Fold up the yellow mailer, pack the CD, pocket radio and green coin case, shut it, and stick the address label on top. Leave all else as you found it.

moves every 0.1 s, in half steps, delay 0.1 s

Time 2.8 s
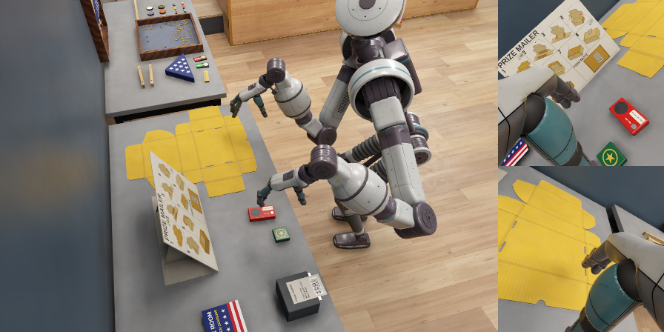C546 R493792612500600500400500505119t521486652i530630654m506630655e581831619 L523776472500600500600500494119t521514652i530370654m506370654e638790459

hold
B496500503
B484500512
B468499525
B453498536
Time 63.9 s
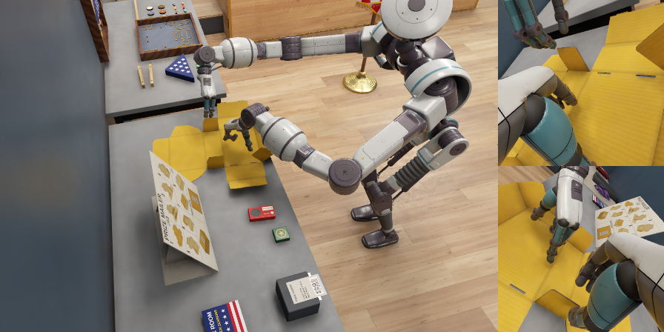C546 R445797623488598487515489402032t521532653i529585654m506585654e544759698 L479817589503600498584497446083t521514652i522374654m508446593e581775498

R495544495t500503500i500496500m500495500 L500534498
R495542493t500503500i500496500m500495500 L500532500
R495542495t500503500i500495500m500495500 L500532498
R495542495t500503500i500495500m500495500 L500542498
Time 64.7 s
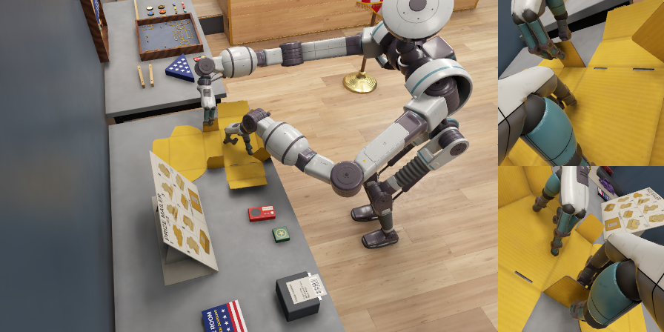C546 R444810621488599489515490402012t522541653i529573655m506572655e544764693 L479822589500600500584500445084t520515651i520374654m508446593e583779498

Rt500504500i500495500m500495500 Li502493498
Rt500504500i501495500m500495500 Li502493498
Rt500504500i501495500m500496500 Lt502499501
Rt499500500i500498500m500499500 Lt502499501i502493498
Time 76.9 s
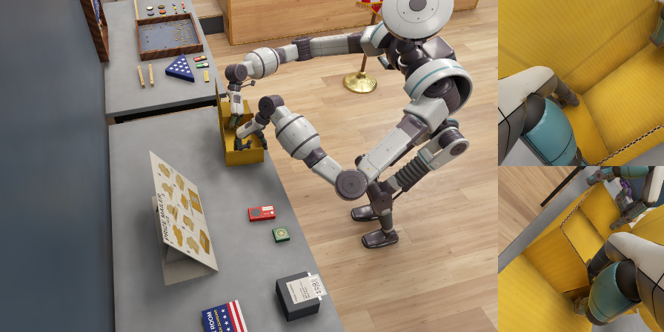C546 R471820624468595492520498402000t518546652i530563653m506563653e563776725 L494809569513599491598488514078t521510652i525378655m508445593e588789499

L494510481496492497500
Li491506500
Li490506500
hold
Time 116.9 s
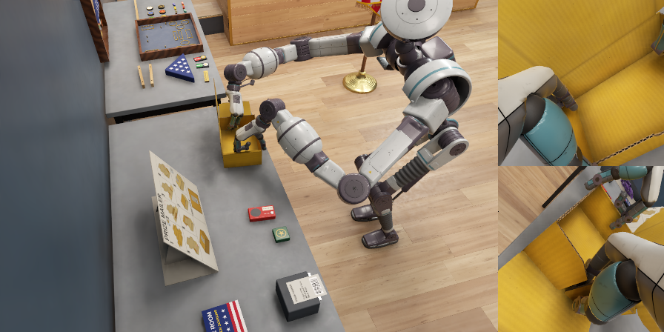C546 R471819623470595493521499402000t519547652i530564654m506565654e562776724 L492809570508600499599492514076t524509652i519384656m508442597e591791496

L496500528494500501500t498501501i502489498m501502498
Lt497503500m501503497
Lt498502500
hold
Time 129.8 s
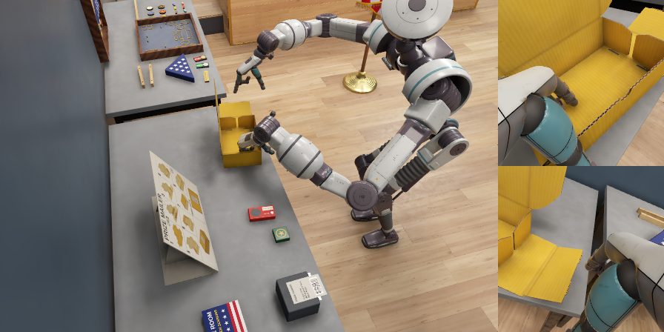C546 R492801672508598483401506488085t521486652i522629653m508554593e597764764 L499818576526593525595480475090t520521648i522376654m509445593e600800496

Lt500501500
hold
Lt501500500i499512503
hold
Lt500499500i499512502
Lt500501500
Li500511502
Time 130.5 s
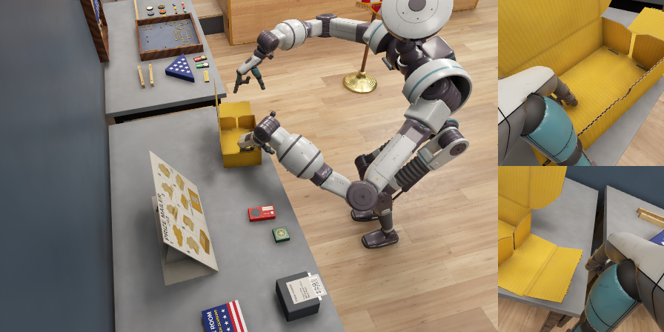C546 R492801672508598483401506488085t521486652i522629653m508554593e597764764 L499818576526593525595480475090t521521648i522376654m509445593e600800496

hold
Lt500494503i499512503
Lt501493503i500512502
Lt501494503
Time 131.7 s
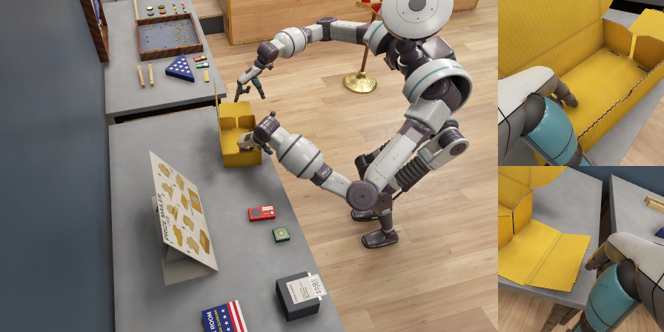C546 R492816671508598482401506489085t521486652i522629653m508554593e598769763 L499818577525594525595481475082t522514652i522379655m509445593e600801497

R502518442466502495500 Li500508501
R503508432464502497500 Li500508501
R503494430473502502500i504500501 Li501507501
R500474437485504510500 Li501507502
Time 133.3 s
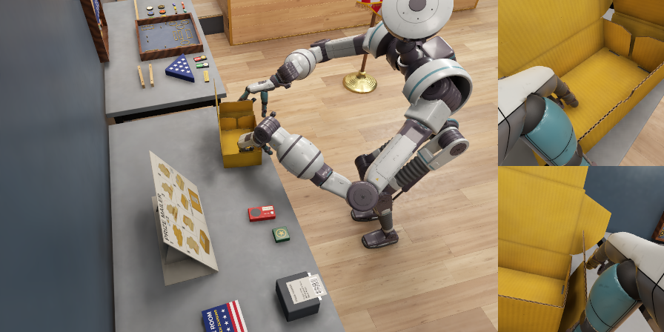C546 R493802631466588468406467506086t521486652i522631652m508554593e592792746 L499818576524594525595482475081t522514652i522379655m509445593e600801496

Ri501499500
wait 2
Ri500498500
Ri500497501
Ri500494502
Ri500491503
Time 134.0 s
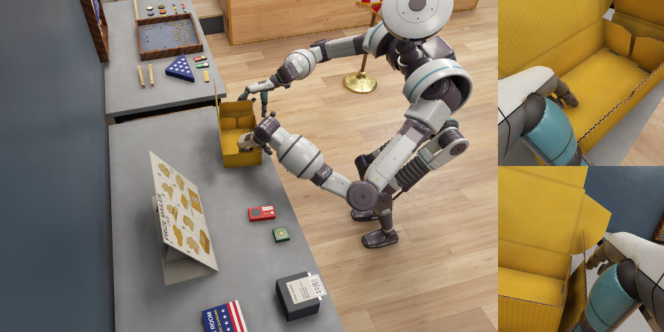C546 R493802631467588468406467506086t521486652i522630652m508554593e592792746 L499818576525594525595482475081t521513652i522379655m509445593e600801496

Ri501491503
Ri501492502
hold
Ri501494501
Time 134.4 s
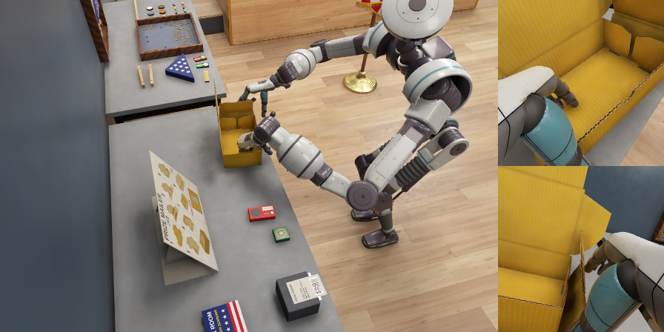C546 R493802631466588468406467506082t521486652i522622654m508554593e592792746 L499818576525594525595482475081t521513652i522379655m509445593e600801496

Ri501495501
hold
Ri500495501 Li500510502
hold
Ri501494501
Li500509502
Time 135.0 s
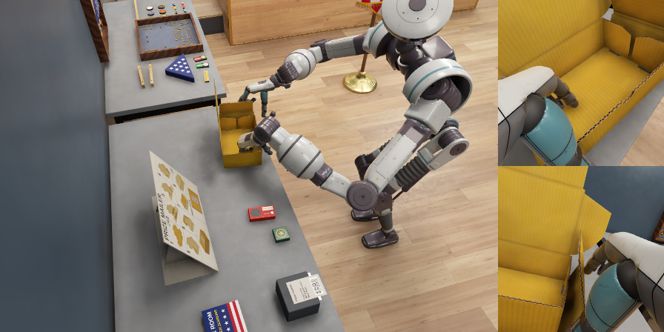C546 R493802631466588468406467506080t521486652i522619655m508554593e592792746 L499818576525594525595482475081t521513652i522379655m509445593e600801497

Ri501495501 Li501509502
hold
Ri501496501
Li501508501
Ri501496501
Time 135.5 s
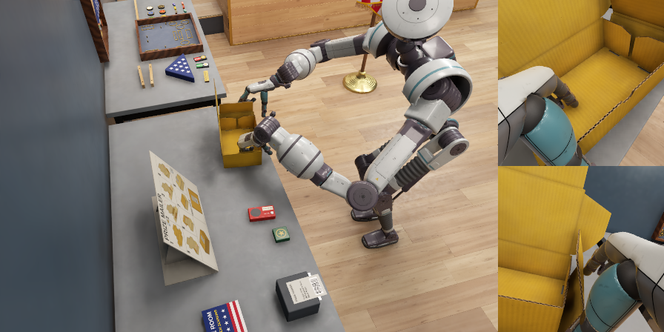C546 R493802631466588468406467506079t521486652i522616655m508554593e592792746 L499818576525594525595482475081t521513652i522379655m509445593e600801497

hold
Li501509502
Li501510503
Ri500497501 Li501511502
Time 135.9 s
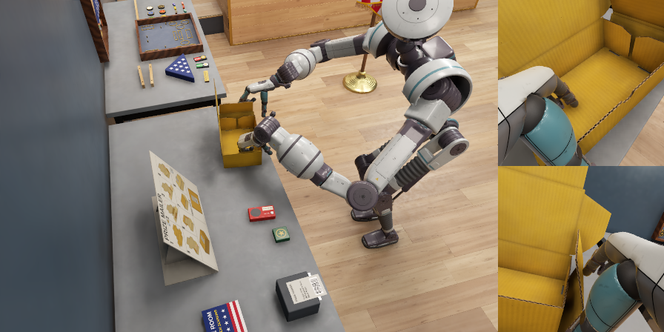C546 R493802631466588468406466506078t521486652i523616656m508554593e592792746 L499818576525594525595482475081t521513652i522379655m509445593e600801497

Ri500498501 Li500509501
Li500508501
Ri500499500
Ri501500500 Li501509502
Ri500501499
Ri500502499
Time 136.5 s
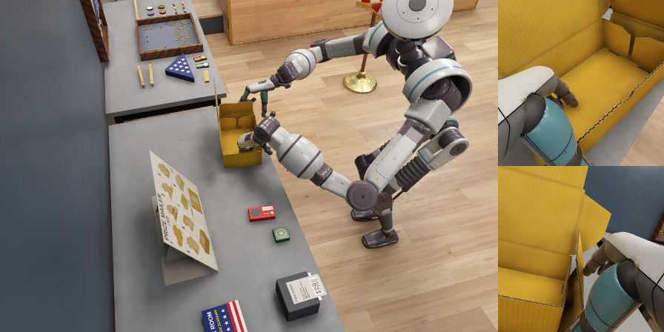C546 R493802631466588468406466506079t521486652i522616656m508554593e592792746 L499818576525594525595482475081t521513652i522379655m509445593e600801497

Ri500501500
Ri500502500
hold
Ri501501500
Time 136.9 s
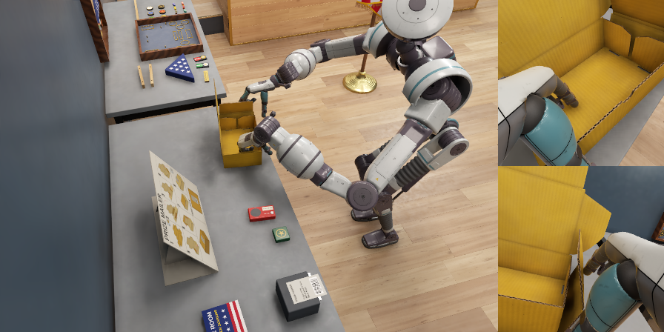C546 R493802631466588468406467506080t521486652i522618656m508554593e592792746 L499818576525594525595482475081t521513652i522379655m509445593e600801497

hold
Ri501501500
Ri500502499
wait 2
Ri501498501
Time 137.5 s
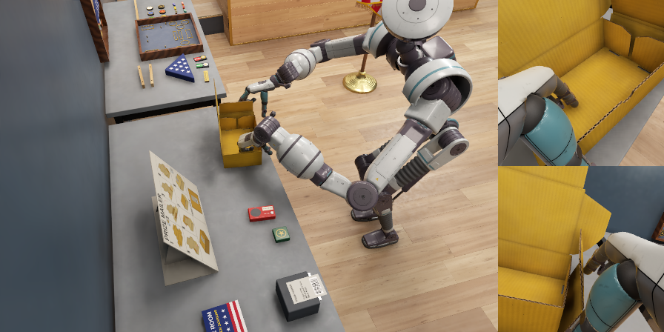C546 R493802631467588468406467506080t521486652i522619655m508554593e592792746 L499818576525594525595481475081t521513652i522379655m509445593e600801497

hold
hold
R493502489500502498500i501500500
R493500479
R491498475501504496500
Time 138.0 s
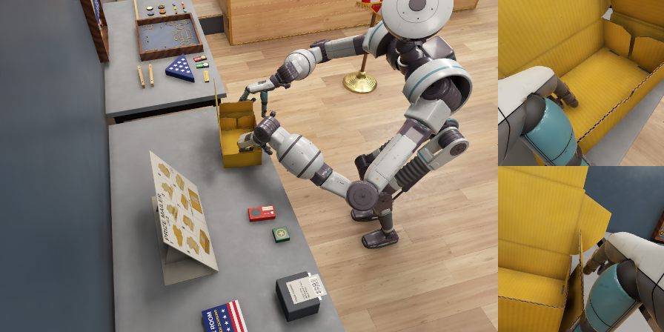C546 R493802630467589468406467507080t521486652i522619655m508554593e592792745 L499818576525594525595481475081t521513652i522379655m509445593e600801496

R491498479501504496500
R489500478500504498500
R491502481
R491500479
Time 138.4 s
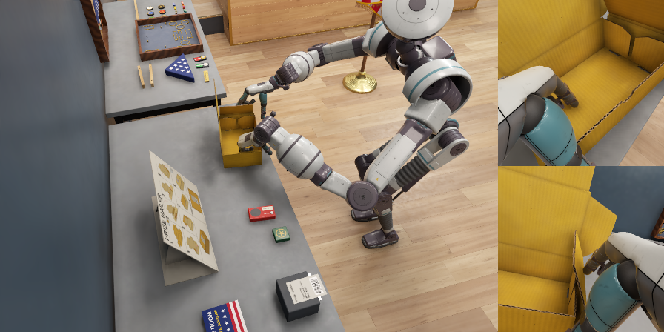C546 R492801626467589469406468510080t521486652i523619655m508554593e588795740 L499818576525594525595481475081t521513652i522379655m509445593e600801496

R491500479e484502484
R494502473500500500500i499500500e483506479
R496504469e483508476
R498506467502498498500
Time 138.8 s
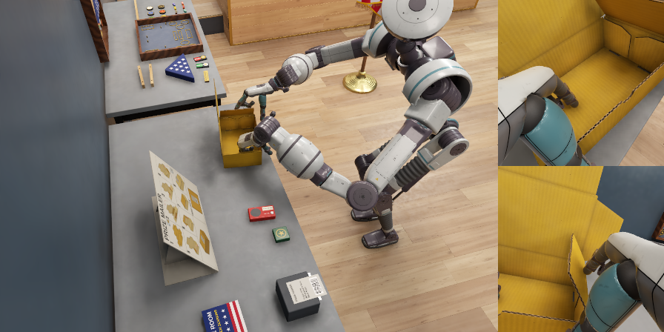C546 R491801621467589469406468510080t521486652i522619655m508554593e585796736 L499818576525594525595482475081t521513652i522379655m509445593e600801497

R496506467503496496500i501500500
R497508465505494495500i502500500
R496508467505494493500
R497508475i503498501
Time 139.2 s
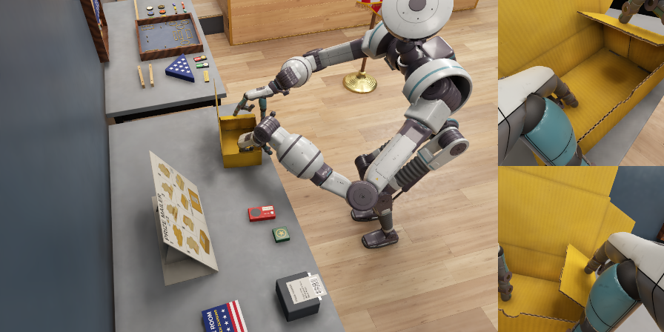C546 R492801616469590470405470508082t521486652i520622654m508554593e581797731 L499818576525594525595481475081t521513652i522379655m509445593e600801497

Ri503498501
Ri502497501
Ri502496501
Ri502495501
hold
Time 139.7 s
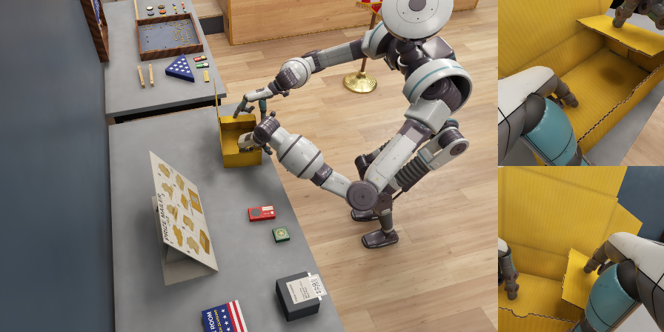C546 R492801613470591471405471506082t521486652i522622655m508554593e579798728 L499818576525594525595481475081t521513652i522379655m509445593e600801496

Ri501494502
Ri501493502
hold
Ri501496501
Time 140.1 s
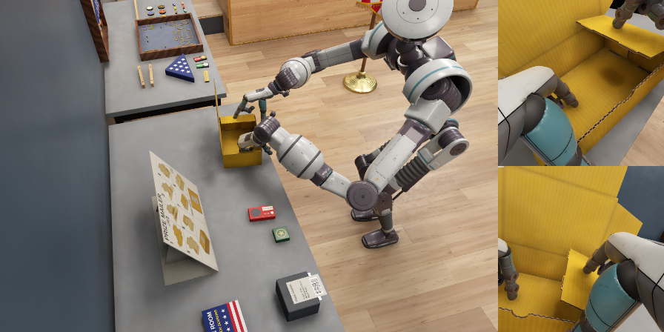C546 R492801613470591471405471506081t521486652i523620655m508554593e579798728 L499818576525594525595481475081t521513652i522379655m509445593e600801496

hold
hold
Ri500497500
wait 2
R496506499i500495501
Ri500493502
hold
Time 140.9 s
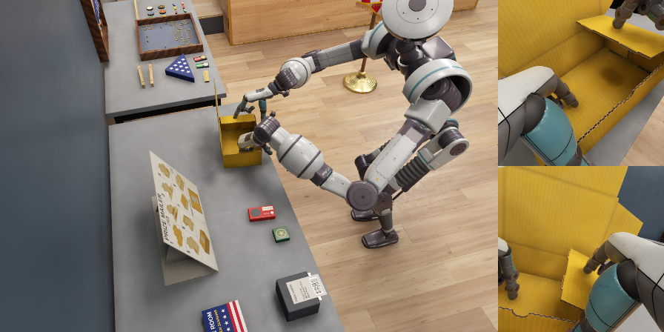C546 R492801613470591471405471506081t521486652i522621655m508554593e579798728 L499818576525594525595481475081t521513652i522379655m509445593e600801496

Ri500494501
Ri500496500
Ri500497500
Ri500495501
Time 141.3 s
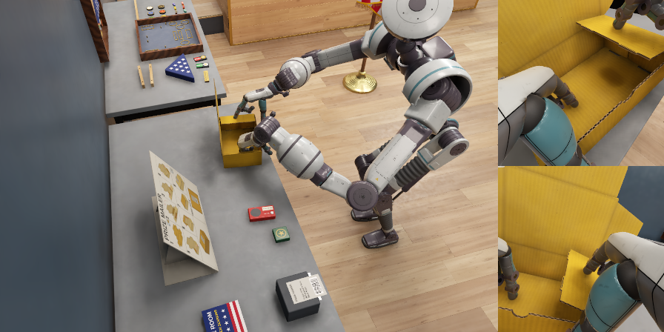C546 R492801613470591471405471506080t521486652i522619655m508554593e579798728 L499818576525594525595482475081t521513652i522379655m509445593e600801496

Ri500494502
hold
Ri500496501
Ri500498500
hold
Ri500499500
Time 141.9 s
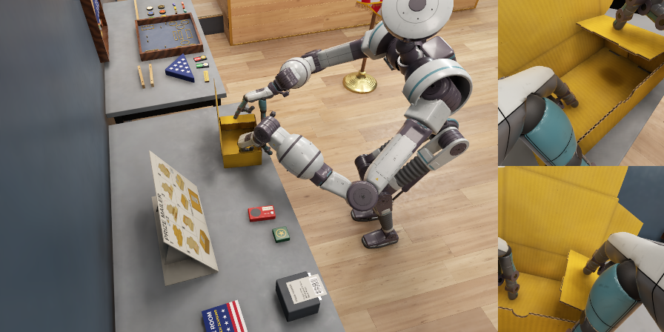C546 R492801613470591471405471506080t521486652i522619655m508554593e579798728 L499818576525594525595482475081t521513652i522379655m509445593e600801496

hold
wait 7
Ri500499500
Ri501499500
hold
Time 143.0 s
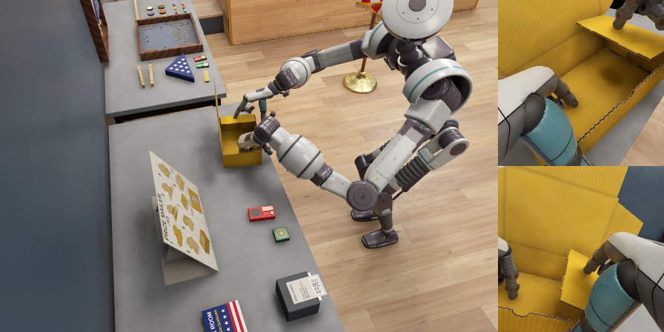C546 R492801613470591471405471506081t521486652i522620655m508554593e579798728 L499818576525594525595481475081t521513652i522379655m509445593e600801496

hold
hold
Ri500498501
Ri500497501
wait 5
Ri499498500
hold
hold
hold
Li500509502
hold
Ri500497501
hold
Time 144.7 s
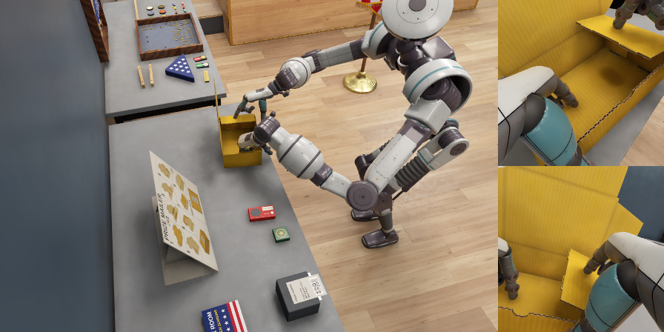C546 R492801613470591471405471506081t521486652i522620655m508554593e579798728 L499818576525594525595481475081t521513652i522379655m509445593e600801496

Ri500496501 Li500508501
Ri500497500
hold
Ri501497501 Li501508502
Ri501498501 Li501509502
R493510495503496490500i500497501 L506538503i501508502
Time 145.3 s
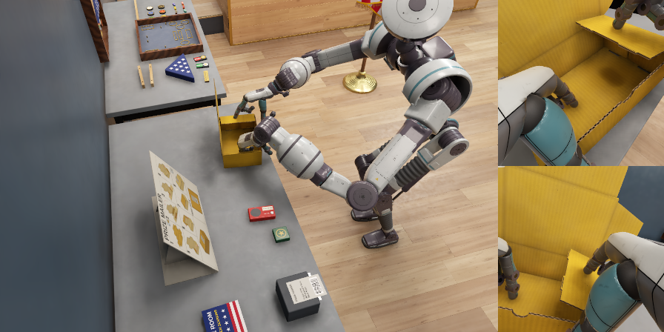C546 R492801613470591471405471506081t521486652i522620655m508554593e579798728 L499818576525594525595482475081t521513652i522379655m509445593e600801497

R486520486511490475500 L506542503
R482528481521484461500 L506546503
R483534488529480451500
R492536497533482452500i501499500e437452455
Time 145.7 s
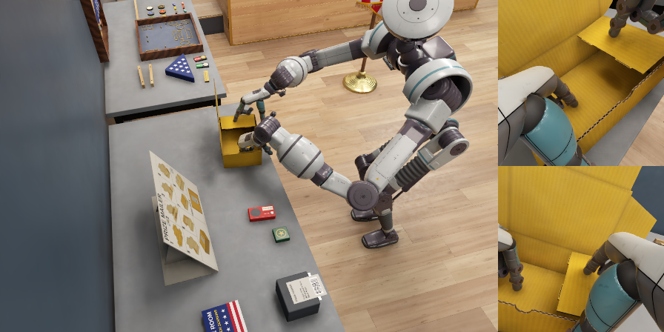C546 R491803612484596476401483499080t521486652i521619655m508554593e574795724 L499818576524594525595482475081t521513652i522379655m509445593e600801496

R504536499535486462500 Li500507501
R511536495538490473500i501500500
R513538492543492484500 L506544503i500506501
R506538497548494490500i499500500
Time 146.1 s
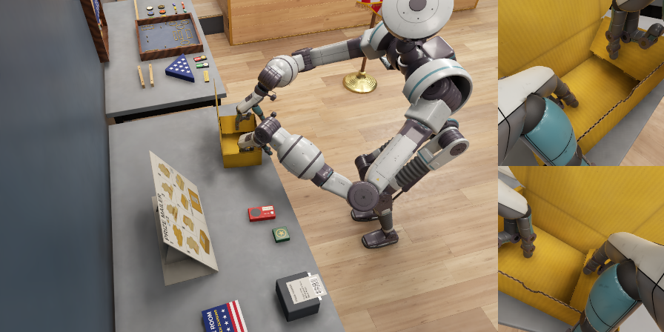C546 R494810612511599499401511488080t521486652i523619655m508554593e563787715 L499819576523594525595483475081t521513652i522379655m509445593e601801496

R501536506555492497500i499498500
R496528512552492501500i499498500
R494516515538494503500 L506544501
R494508517522498503500i499497501 L506544499
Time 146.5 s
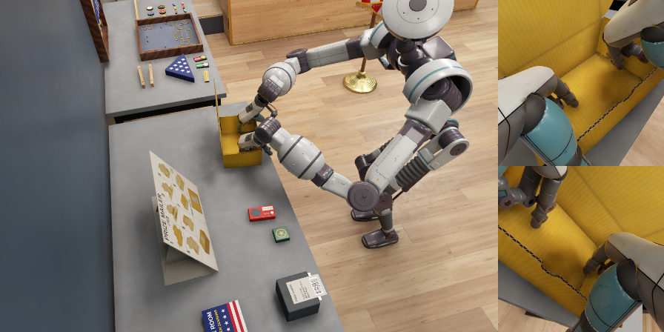C546 R495816614513593533402518488080t521486652i523619655m508554593e556783705 L499819576523594525595483475081t521513652i522379655m509445593e601801496

R493506519514498502500i499497501e494484503 L506544497i500507501
R493506519512498500500i498498500 L504544497
R492504517i498501499 L505542495
R492504517504500499500i498503499 L505542495i498510502
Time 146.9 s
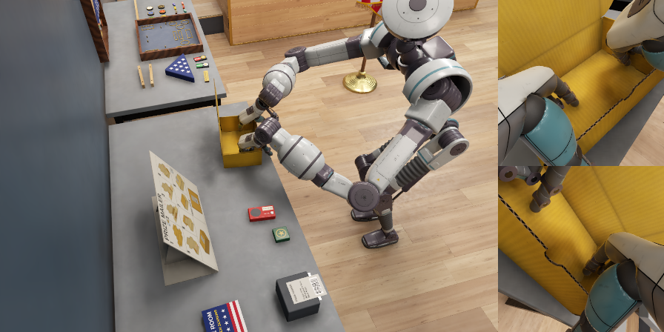C546 R495816618510589545402517488079t521486652i522617656m508554593e554779704 L499819576523594525595483475081t521513652i524378655m509445593e601801496

R491502519i499503499
R493502519 Li496512502
R493502521 Li495511501
R491502521
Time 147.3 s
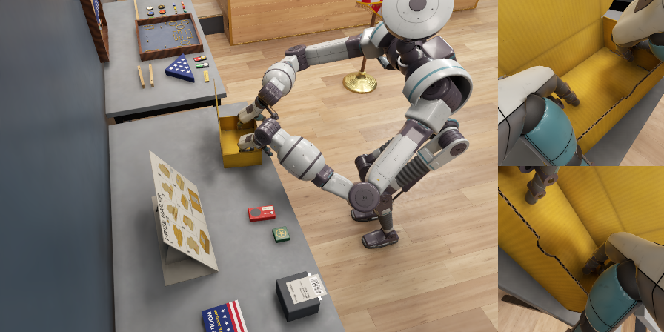C546 R495815621510588546402518487080t521486652i524618655m508554593e554779707 L499819575524594526595483474082t521513652i525377655m509445593e601801496

Rm501500499
R490496513498508500500i495500499 L504542497i494512502
R491484507490510497500i494499500
R487472504481510491500 Lt500501500i493512501
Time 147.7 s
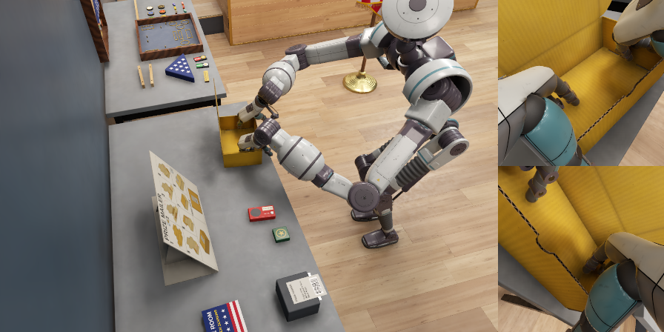C546 R495815623510588546403519486081t521486652i525620655m508555593e555778708 L499819576524593526595483473082t521513652i525377655m509445593e601801496

R485466506475512489500i495497500 Li493511501
R479464507467514488500 Li492511501
R472466510460516484500e514504528
R474476511462516485500i498500500e516506528 Lt500498500i491512501
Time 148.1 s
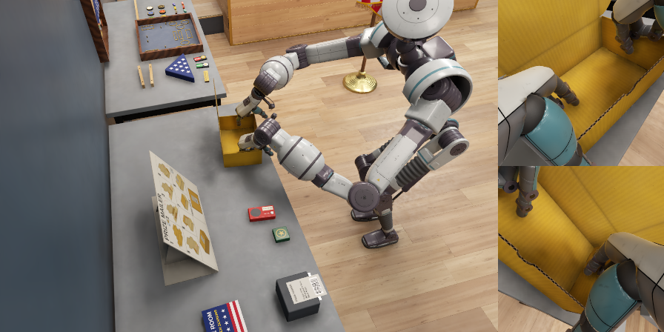C546 R494808622518593532404524487079t521486652i520617655m508554592e556779710 L499819576524593526595483473085t521516651i525376655m509445593e601801496

R481490506475512491500i498501500
Ri498502499 Lt501498500i492512501
hold
Ri499503499 Lt500500501
